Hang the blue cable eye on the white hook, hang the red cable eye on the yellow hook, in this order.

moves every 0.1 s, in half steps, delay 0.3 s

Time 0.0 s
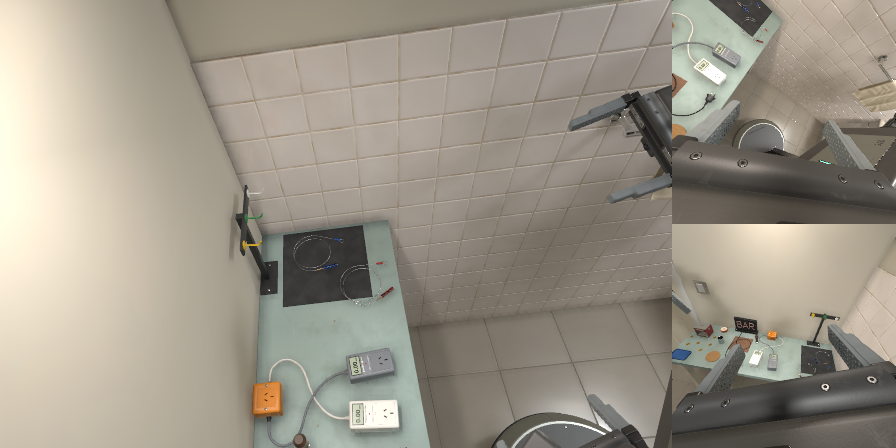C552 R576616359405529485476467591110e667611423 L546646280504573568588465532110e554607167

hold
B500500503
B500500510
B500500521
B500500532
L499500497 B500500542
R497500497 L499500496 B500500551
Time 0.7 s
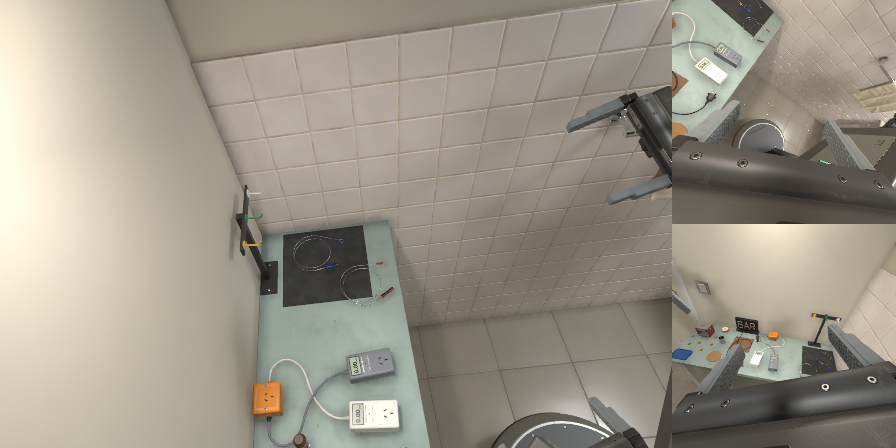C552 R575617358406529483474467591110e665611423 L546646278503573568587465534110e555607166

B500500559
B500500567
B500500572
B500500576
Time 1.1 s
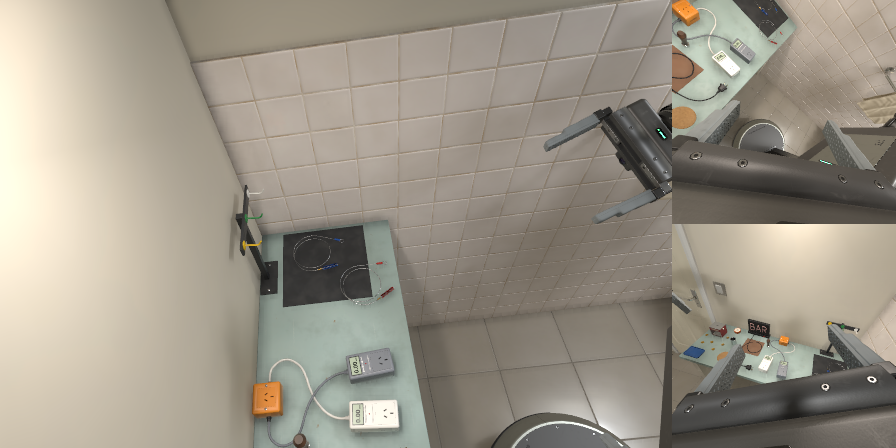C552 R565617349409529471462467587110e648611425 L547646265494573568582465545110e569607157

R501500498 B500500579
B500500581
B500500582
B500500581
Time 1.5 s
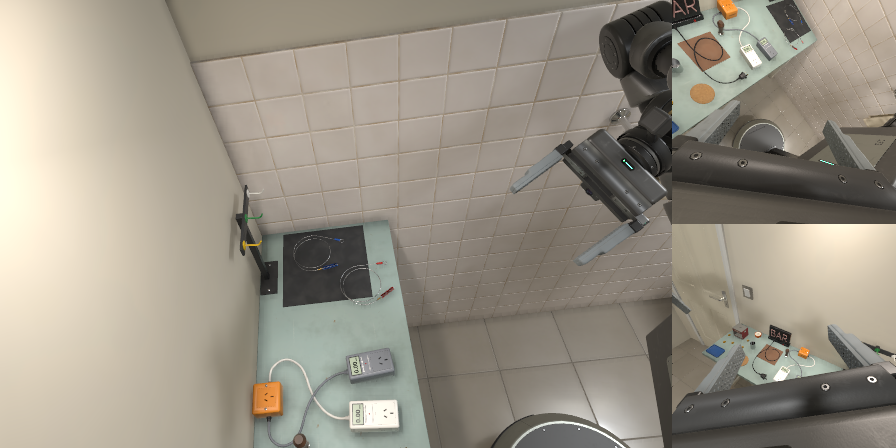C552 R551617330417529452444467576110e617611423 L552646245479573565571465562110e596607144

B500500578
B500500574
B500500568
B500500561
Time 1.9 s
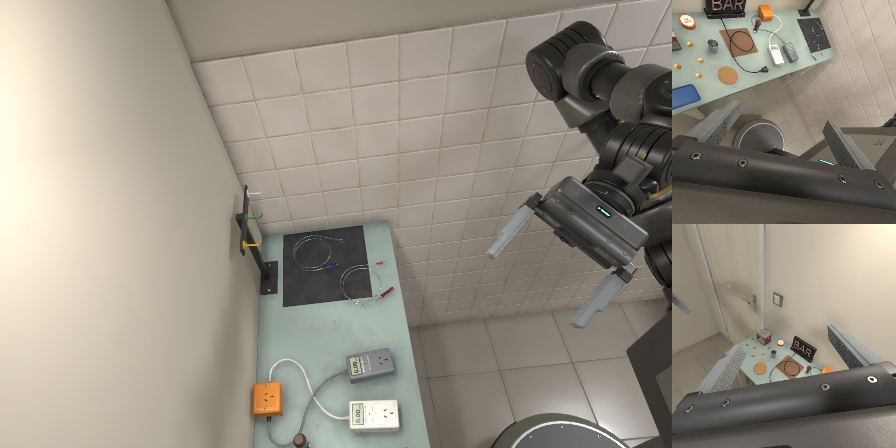C552 R542617307431529434428467561110e584611413 L563646224464573558554465577110e630607137

B500500554
R501498503 B500500544
B500500536
L499500502 B500500525
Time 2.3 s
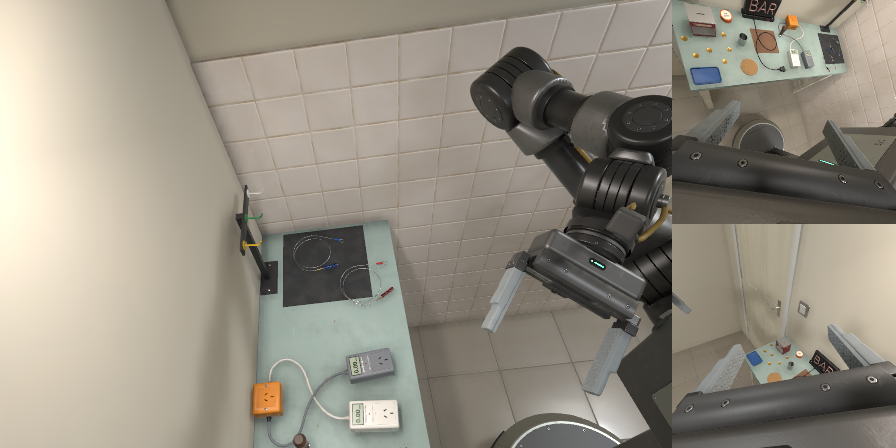C552 R538617287445529422417467546110e558611398 L575646210454573550538465586110e659607138

B500500515
R499500504 L497500503 B503500503
B513500490
B528499476
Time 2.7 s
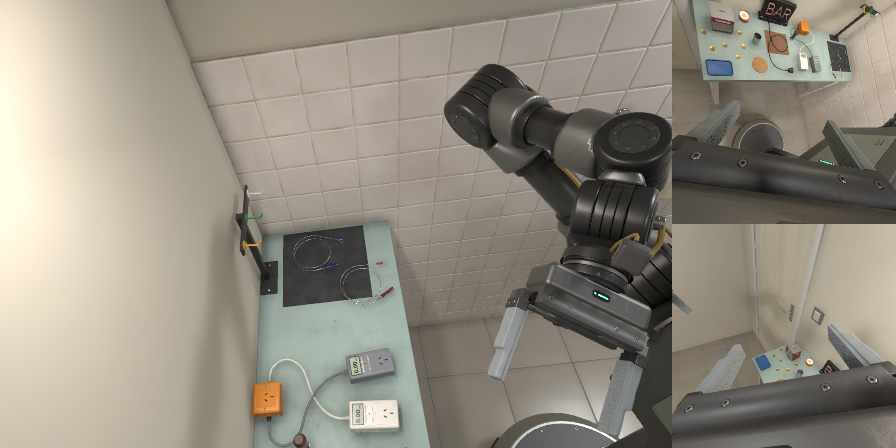C552 R538616277453529417413467538110e545611388 L582646204449573545529465589110e675607140

B542499465
R482506498 B551498460
B553498458
B547498462
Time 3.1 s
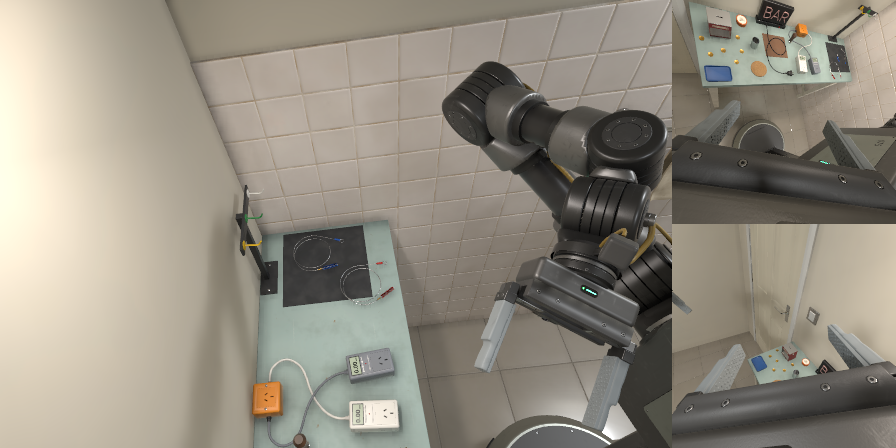C552 R533616280449529419415467541110e542611389 L573646205450573547533466588110e666607138

B535499472
B519500485
R517494500
R514496496
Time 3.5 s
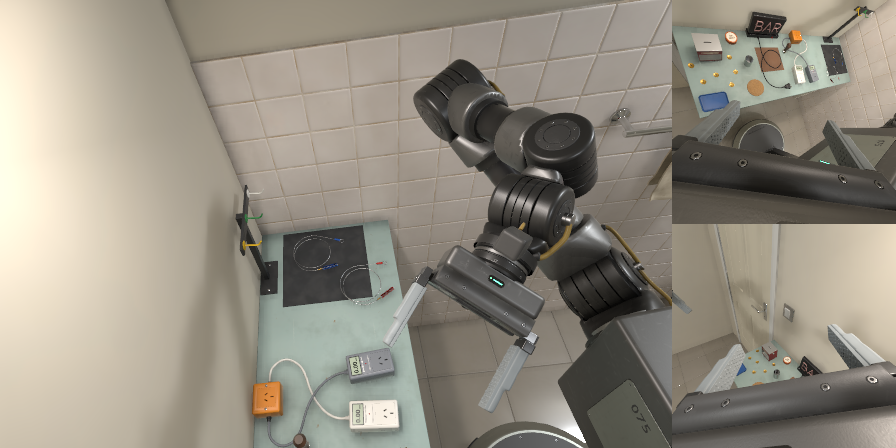C552 R511617286441530425420468550110e536611395 L544647207457573552542465584110e629606131

hold
L498500499
hold
hold
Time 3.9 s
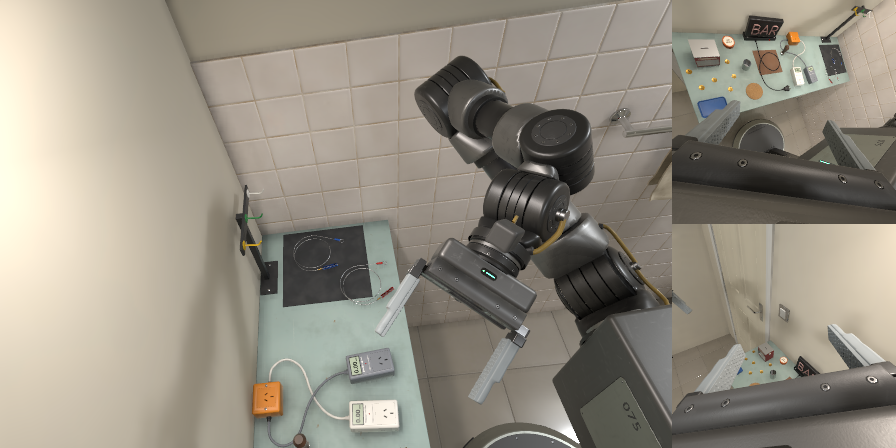C552 R509616288439529426421467552110e534611396 L540646209458573553544465583110e620606130

hold
hold
hold
hold
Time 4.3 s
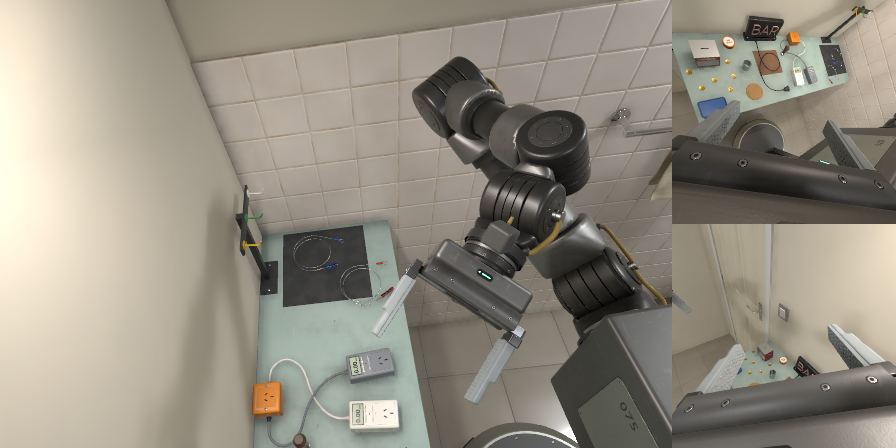C552 R508617289439529426421467552110e534611396 L539646209458573553544465583110e620607130

hold
hold
R500500500497500497500
R496500501494502494500
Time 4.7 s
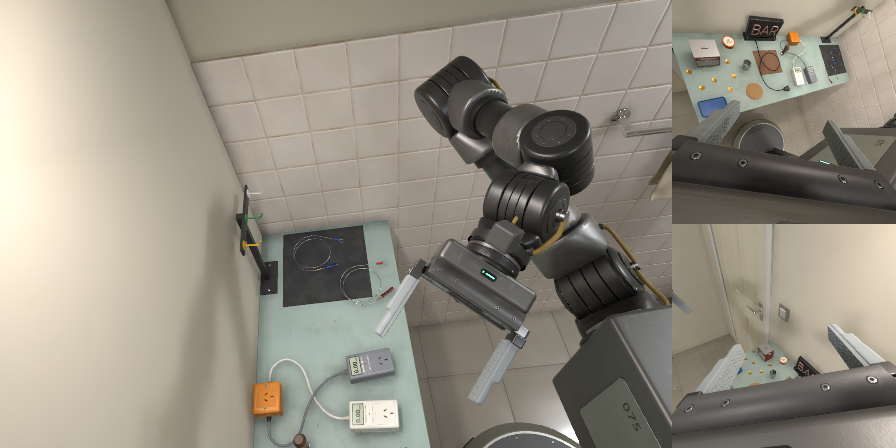C552 R509616288439529426421467552110e534611396 L539646209458573553544465583110e620607130

R489502502491502489500
R484506503487504483500
R479508505482504479500e481530506
R475508506479506476500e478534507
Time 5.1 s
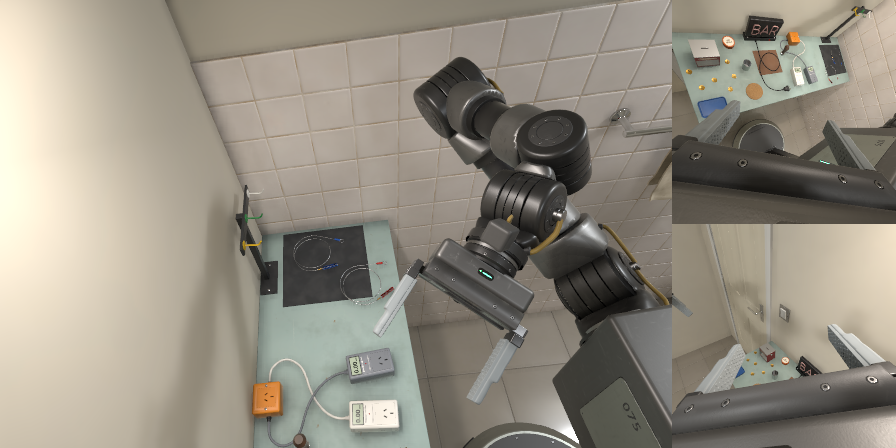C552 R508616289440529426421470553110e534612397 L539646209458573553544465583110e620607130

R468510508474508470500e478540509
R463512510470510464500e482544511
R459514513468512459500e481550512
R454518518466514457500e480556516
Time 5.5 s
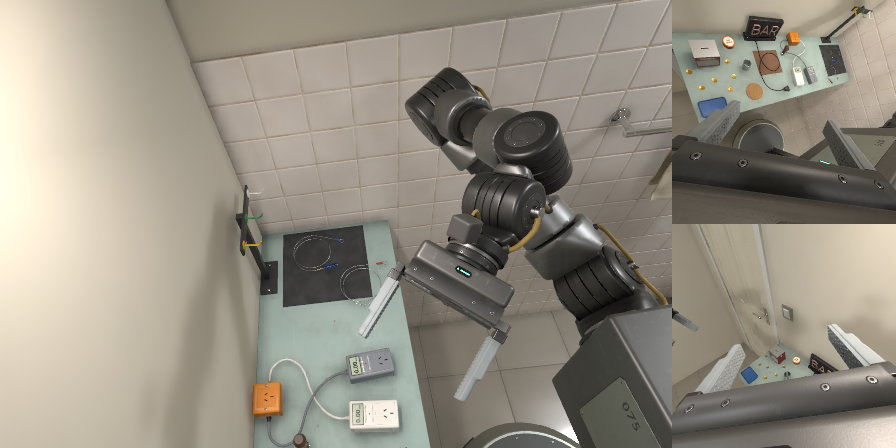C552 R504618289441529424419487558110e531617398 L539646209458573553544465583110e620606130

R448524522463516453500e483560518
R440530526460518450500e485566518
R436536533457520447500e492570518
R429542539456524444500e497572522
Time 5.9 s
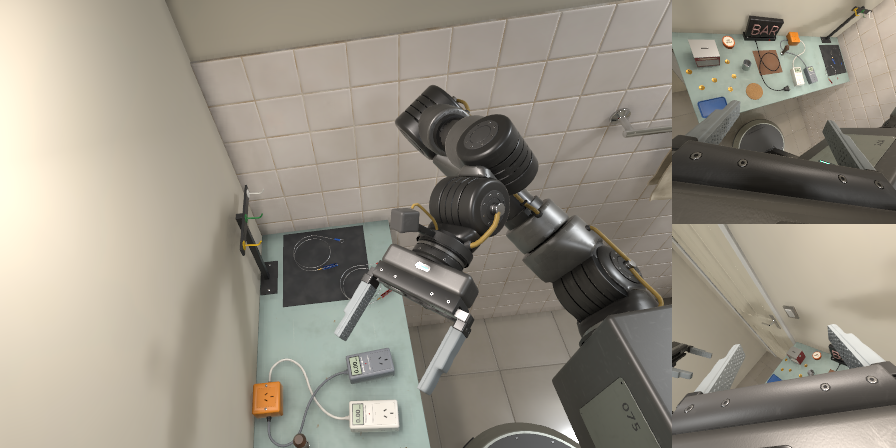C552 R496621292443528423425522563110e527627400 L539646209458573553544465583110e620607130

R427550545453526439500e501574522
R425558550453528439500e507574523
R425566559452532437500e513572524
R424576567452536437500e519570524
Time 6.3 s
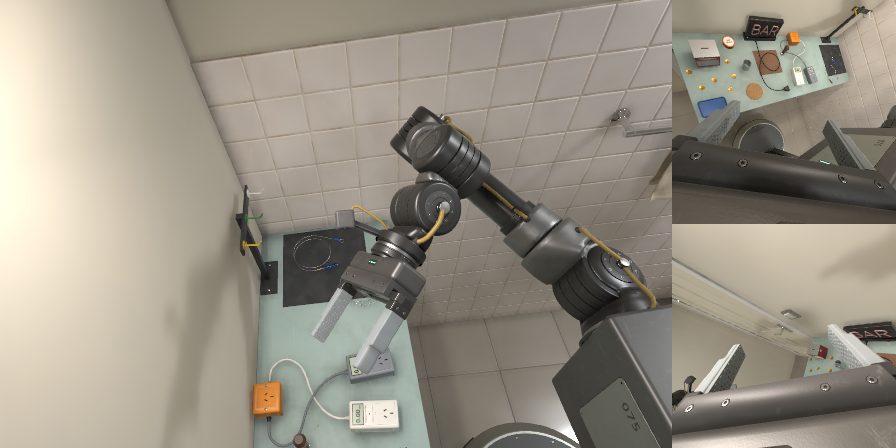C552 R483628298442527423450564559110e525640404 L539646209458573553544465583110e620607130

R426586574452538437500e524570523
R428596581452542437500e533568526
R433604589452544437500e538564526
R439612595453548439500e542556525
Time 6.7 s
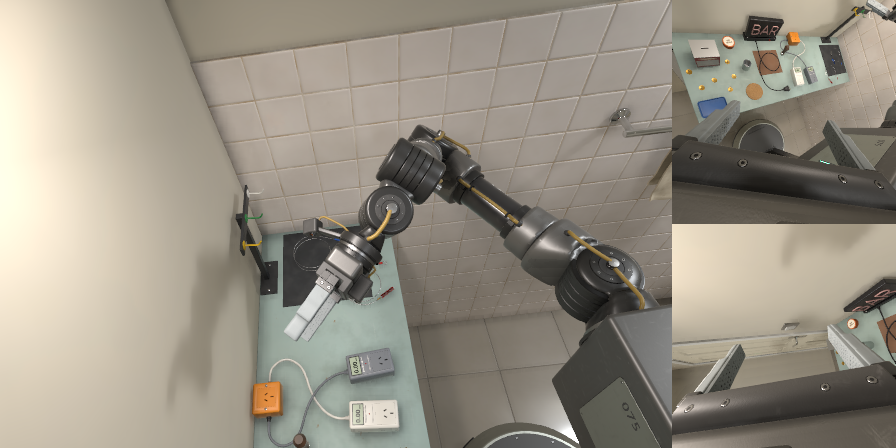C552 R468641309438528427497592538110e527655409 L539646209458573553544465583110e620607130

R448616603455550440500e545546524
R459624606458552443500e547540523
R468628612459554446500e551534524
R479626616461554448500e552526522
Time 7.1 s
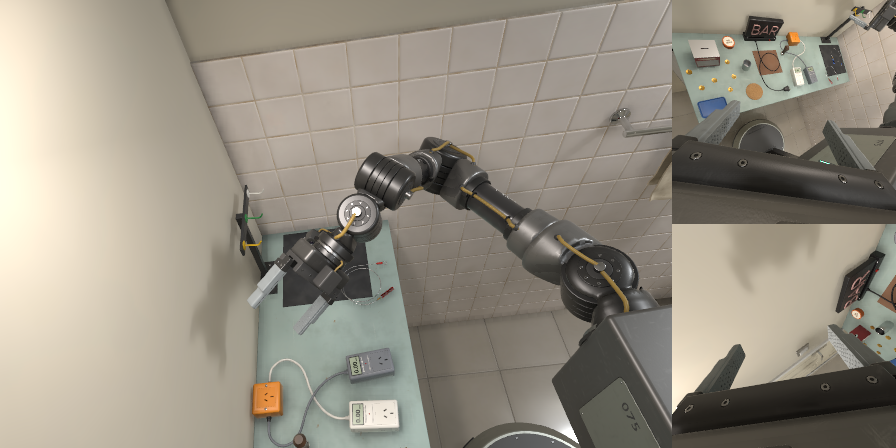C552 R454661327431534436544590500110e534668414 L539646209458573553544465583110e620607130

R488626621462556451500e550520520
R499622620467556455500e550512520
R509618622470558458500e548504519
R518610618475556462500e545500518
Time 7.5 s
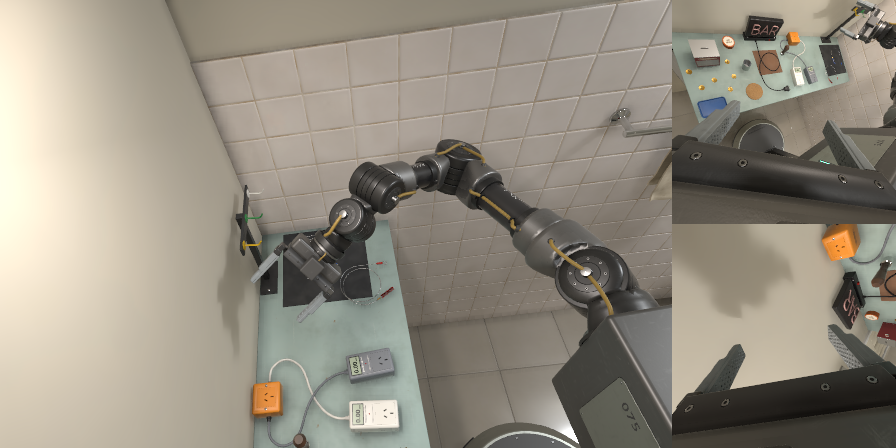C552 R447689352425547453566557451110e545675419 L539646209458573554544465583110e620607130

R525604617476556464500e540498514
R530596614479556469500e536492512
R534586609482554473500e532486511
R538580604485550476500e526486509
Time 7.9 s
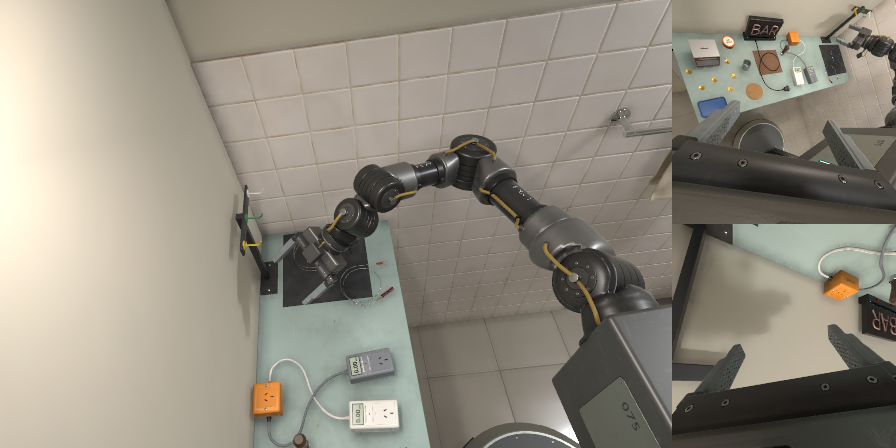C552 R448710373426559469555529422110e555676423 L539646209458573553544465583110e620607130

R540568598488548479500e525484508
R542562593491546482500
R540550586493542485500
R538542579494538487500
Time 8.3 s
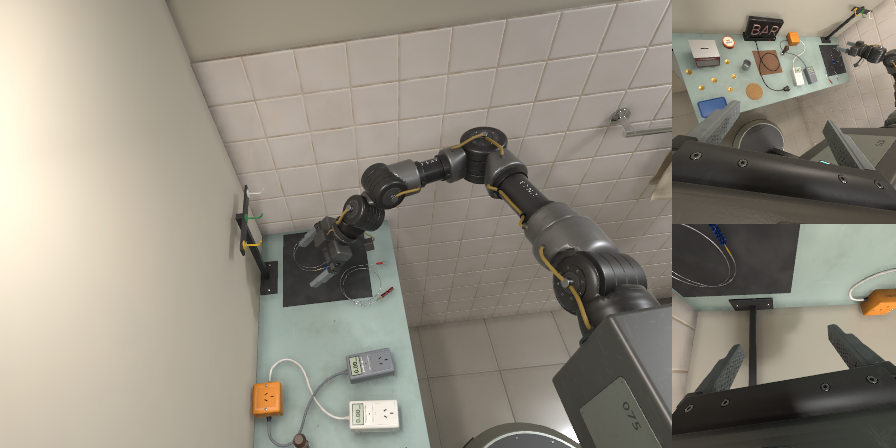C552 R456730398431572489522507403110e561674425 L539646209458573553544465583110e620606130

R535538569496534488500
R532530562499530491500
R528526554498526493500
R526520547499524496500
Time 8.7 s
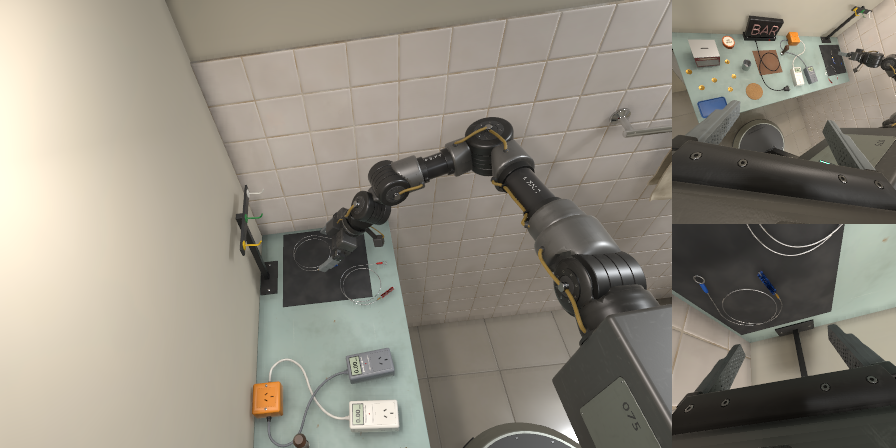C552 R464740415438578504494500400110e565669427 L539646209458573553544465583110e620606130

R521516537499520496500
R517512529499514497500
R512508521499510497500
R508504513501506498500
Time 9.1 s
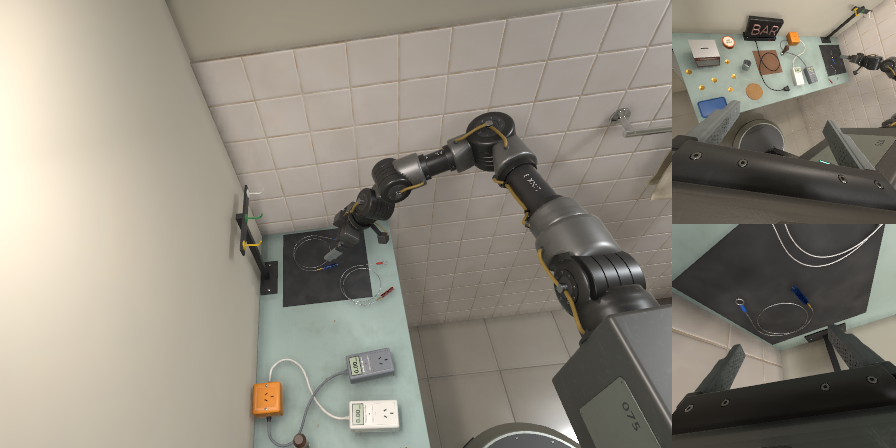C552 R469745425443581514476500403110e566666427 L539646209458573553544465583110e620606130

hold
R501500503
hold
hold
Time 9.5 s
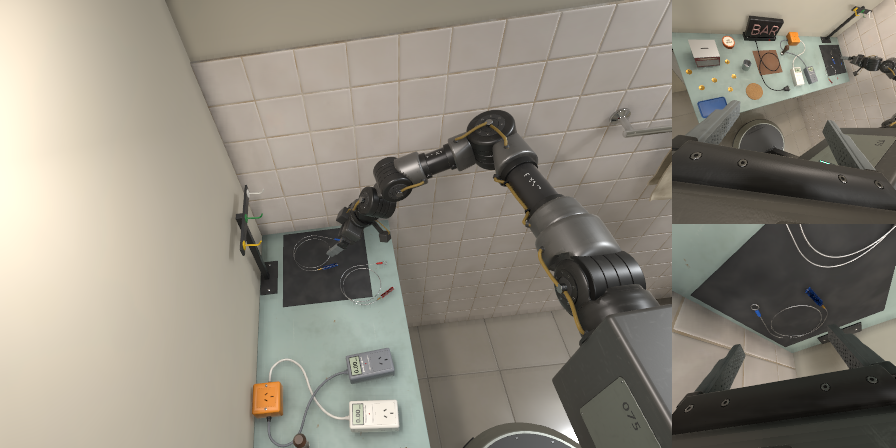C552 R471746429445582517470500405110e566665427 L539646209458573553544465583110e620606130

R500500500500500500460
R498506506500502500460
R497514514500502500460
R495522521500502500460
R495526526500500500460
R495528528500500500460
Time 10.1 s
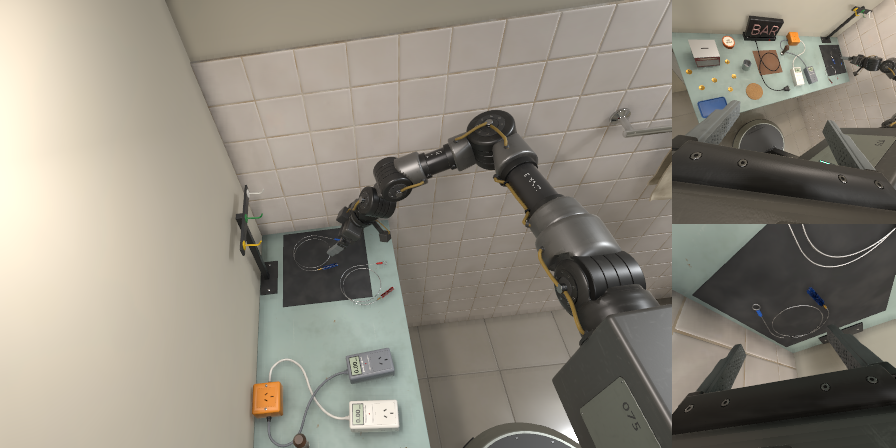C552 R471747429446582517470500405100e566666427 L539646209458573553544465583110e620606130

R495528528500502500471
R493530525
R494530523
R493532519
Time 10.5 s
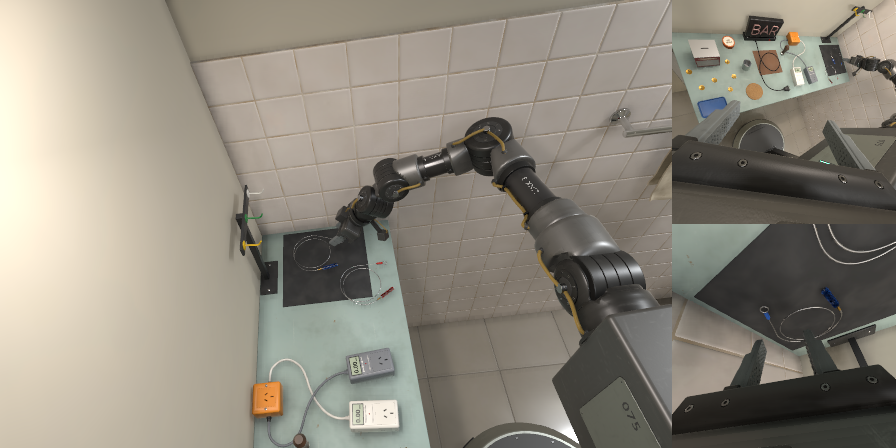C552 R470751434446582518469500405050e566671427 L539646209458573553544465583110e620606130

R495534513
R495530507
R497524503
R497516501
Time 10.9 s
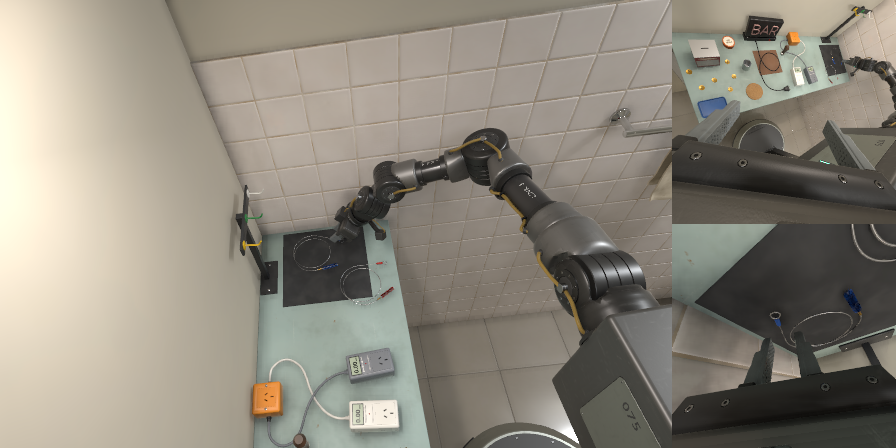C552 R469758439446582518468500405028e565677426 L539646209458573553544465583110e620606130

R500512500
R500506500
hold
hold
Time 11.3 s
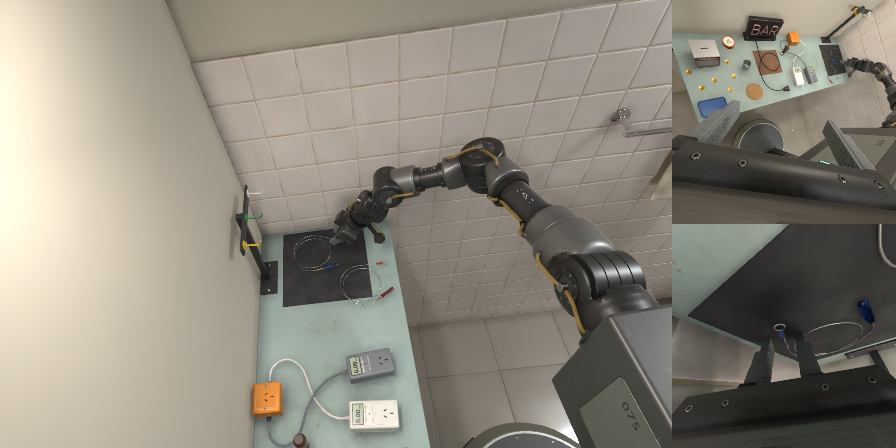C552 R468763440446582518468500405028e564682424 L539646209458573553544465583110e620606130

R500504500500502500472
hold
R500504500500500500500
hold
hold
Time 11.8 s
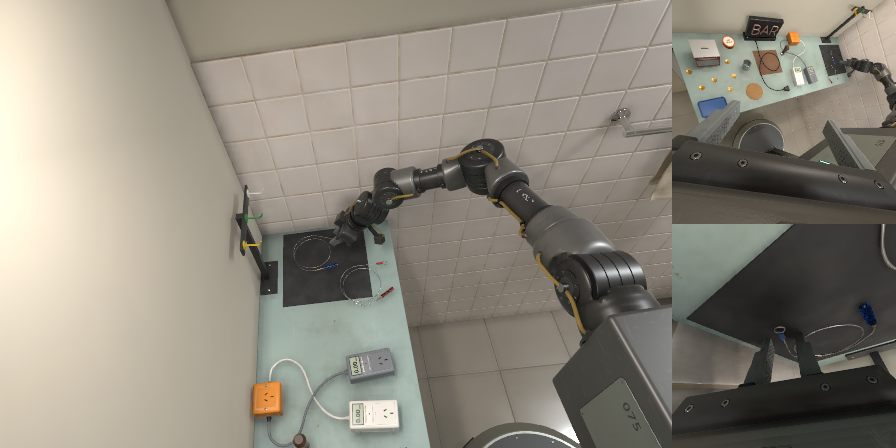C552 R468763440446582518468500405028e564682424 L539646209458573553544465583110e620606130

hold
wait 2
R508476501500498500500
R520446496499492497500
R529420489499474491500
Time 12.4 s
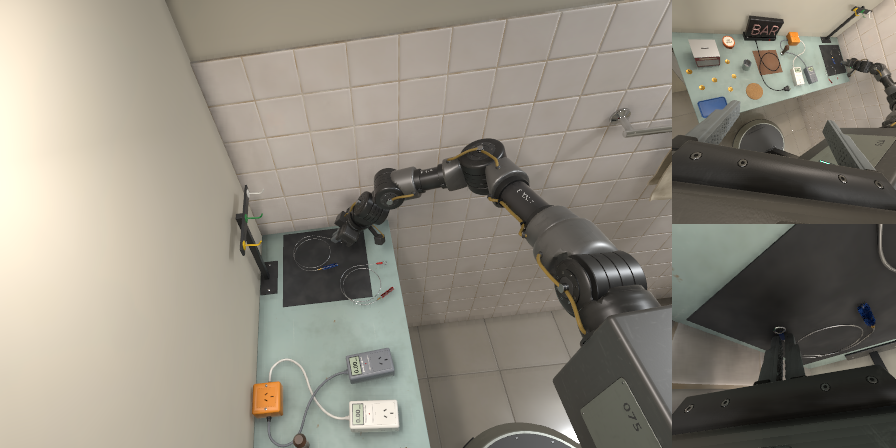C552 R468763440446582518468500405005e564682424 L539646209458573553544465583110e620606130

R536416476499454485500
R538414471502442482500
R537418466502440482500
R535422466502440482500
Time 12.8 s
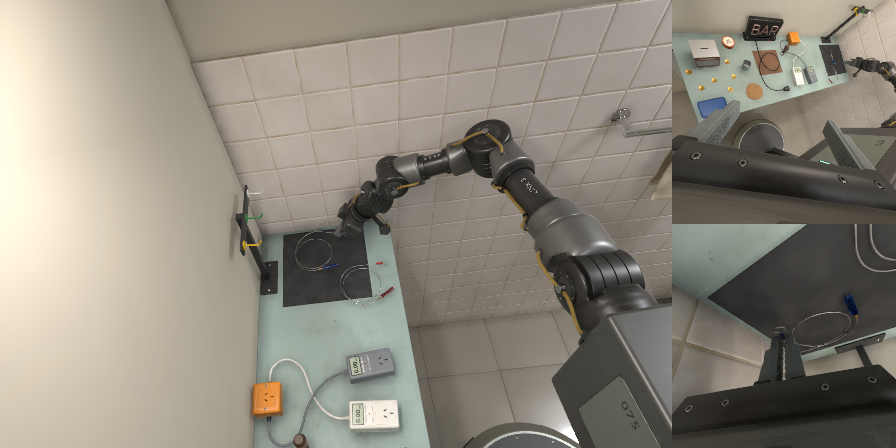C552 R472753439447584512479501402005e566671427 L539646209458573553544465583110e620606130

R533424465505440480500
R530428464507442481500
R527430465508442484500
R523432465510440484500
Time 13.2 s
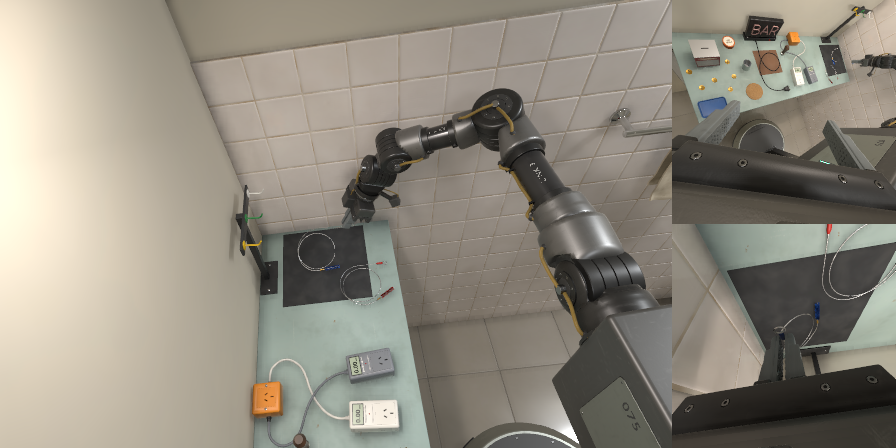C552 R480737432456590494519503402005e567652427 L539646209458573553544465583110e620606130

R518434466512440485500
R513438469513440487500
R509440474514440490500
R503444480516442491500
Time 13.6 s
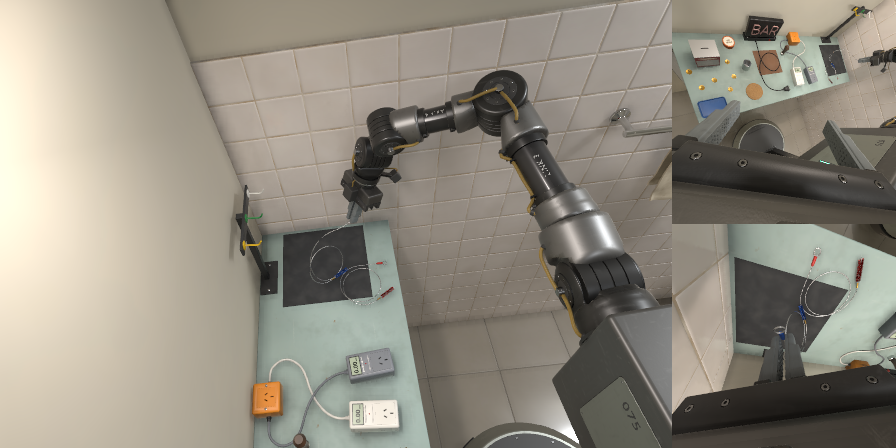C552 R485723426471595486557505418005e565639424 L539646209458573553544465583110e620606130

R497446484517442493500
R489452488517442493500
R484454490516442495500
R479458495518444498500
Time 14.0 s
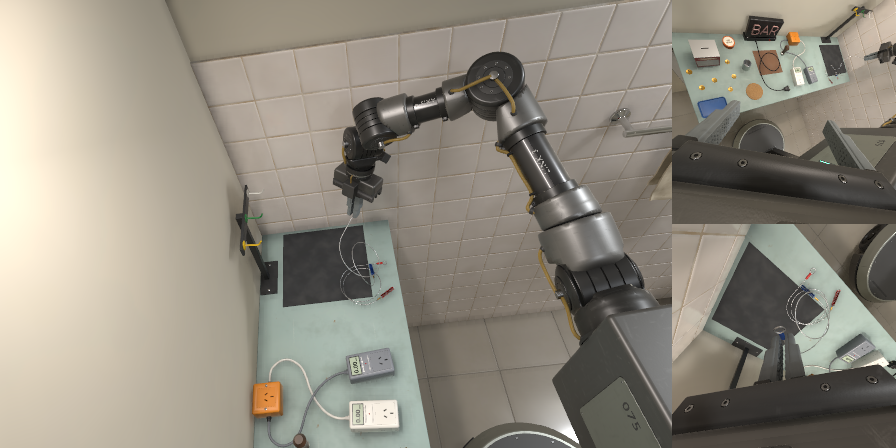C552 R486713421482597486582507444005e558624417 L539646209458573553544465583110e620606130

R475458500518442502500
R470462507518442502500
R465466509518442504500
R460470512517444506500
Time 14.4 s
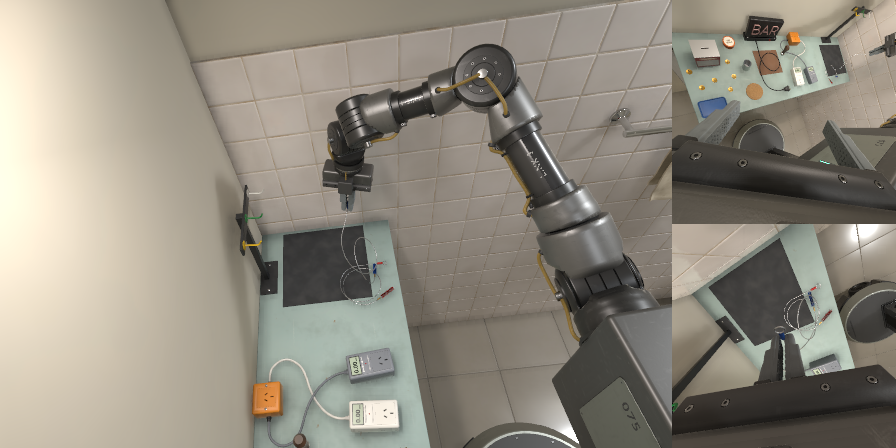C552 R483703419490599493598509482005e550613408 L539646209458573553544465583110e620606130

R455472514516444508500
R450474517516442510500
R447478518515442512500
R447482520514442513500
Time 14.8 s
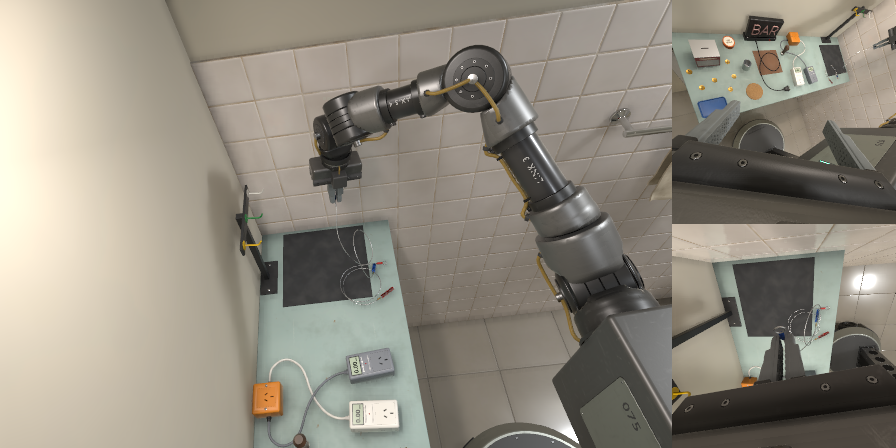C552 R476696420489599501597511523005e544606400 L539646209458573553544465583110e620606130

R446484522514442515500
R444486521512444515500
R445490519509444516500
R445492517509442518500
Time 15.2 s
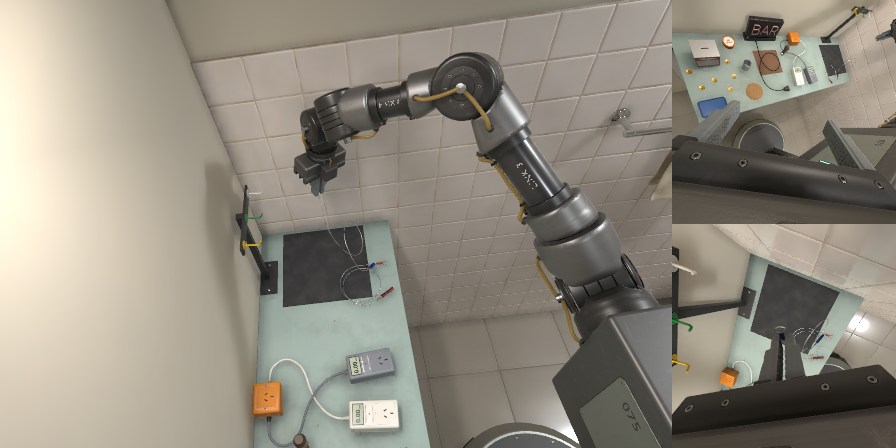C552 R465692424479598505576513564005e539605395 L539646209458573553544465583110e620606130

R448496516507444517500
R449500512504458514500
R452504509503474510500
R469504504500488506500
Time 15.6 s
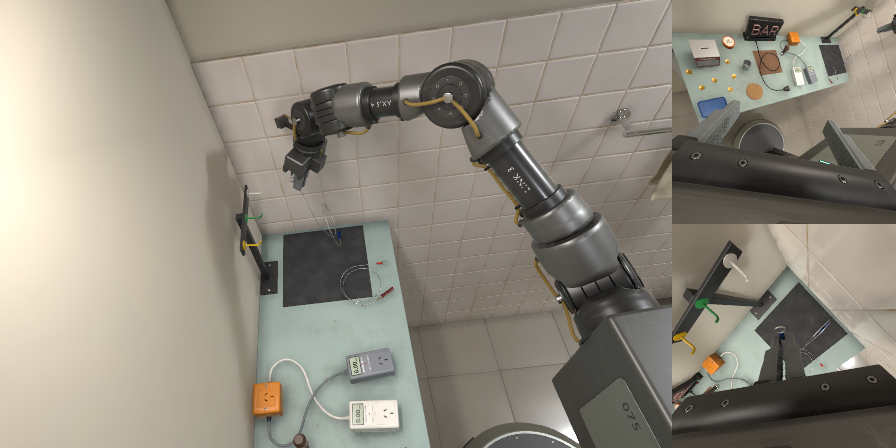C552 R453690428467595500543514589005e536609396 L539646209458573553544465583110e620606130

R487500502
R498498499
hold
hold
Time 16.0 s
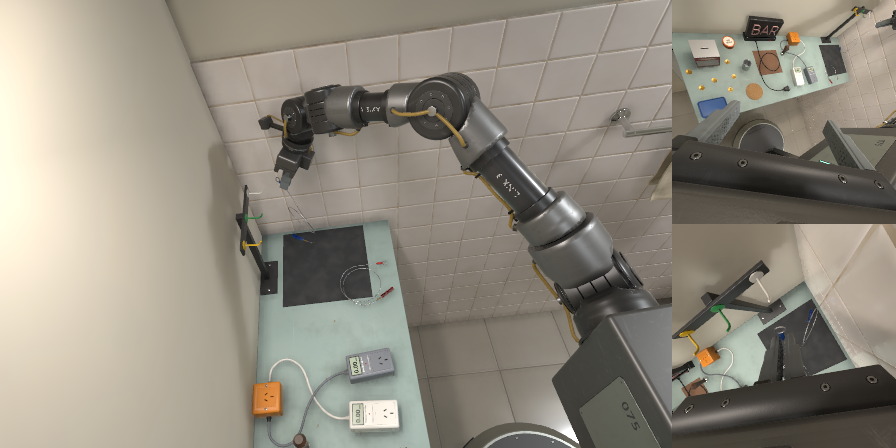C552 R446690430463593496526515595005e531615397 L539646209458573553544465583110e620606130

hold
hold
R498500499
hold
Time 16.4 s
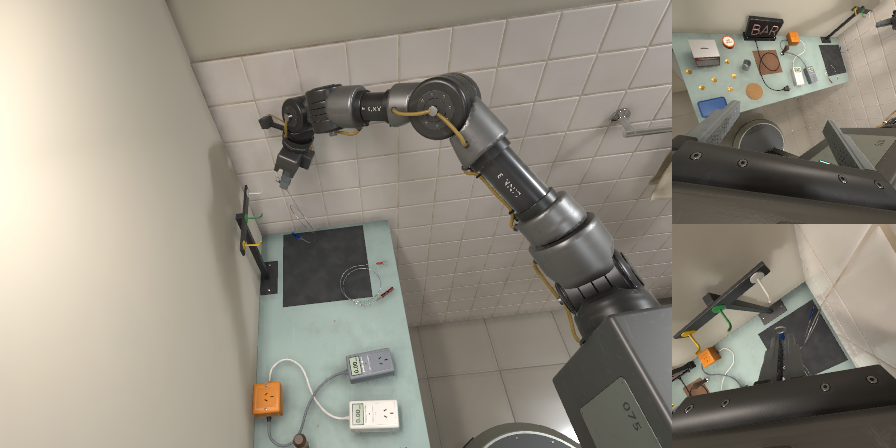C552 R446690429462592495526516595005e531615397 L539646209458573553544465583110e620606130

hold
R500498500
hold
hold
